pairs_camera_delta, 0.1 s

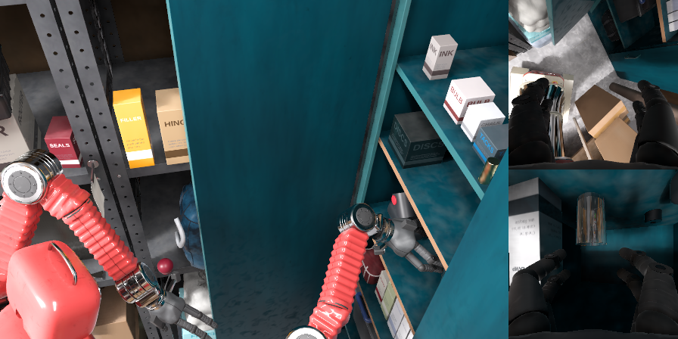R 459 197 1242, 92 32 24, 7 -72 69, 78, tips 18 -47 147, 18 46 147, -18 46 147, -18 -46 147. L -173 409 1305, 42 63 65, 84 0 -55, 126, tips 18 74 147, 18 -74 147, -18 -74 147, -18 74 147. Camera 2084, -1 -69 -72

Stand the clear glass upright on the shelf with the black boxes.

R: position x=+15 y=+12 z=+11 rotation rx=+0.5 ry=+0.5 rz=+0.5 grip=+1 index index_x=+0 index_y=+0 index_z=+0 middle middle_x=+0 middle_y=+0 middle_z=+0 ring ring_x=+0 ring_y=+0 ring_z=+0 | L: position x=+0 y=+0 z=+0
